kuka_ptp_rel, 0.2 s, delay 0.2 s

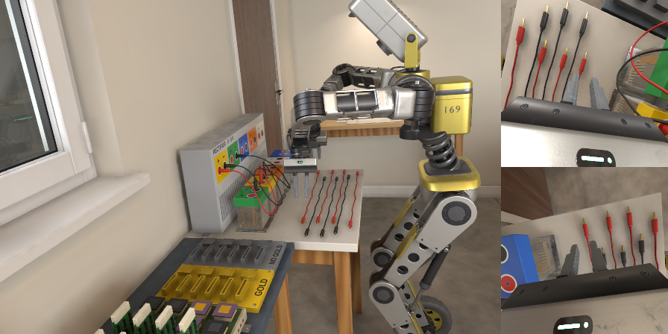R joints 101 39 -123 108 80 -85 -23, 413 -254 97, 2 -41 -91, -100 -5 0, 22. L joints 96 26 -118 103 86 -87 -6, 402 172 87, -2 39 -92, 99 11 2, 22. Torso joints 371. Base. Camera 144 1418 579, 31 -91 -29, -95 -29 -11

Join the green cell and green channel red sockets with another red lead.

R: PTP_REL {A1 -0.23, A2 -0.56, A3 -1.00, A4 -0.58, A5 -0.14, A6 1.12, A7 0.19}
L: PTP_REL {A1 -0.43, A2 -0.18, A3 -0.15, A4 -0.33, A5 -0.29, A6 0.25, A7 0.03}
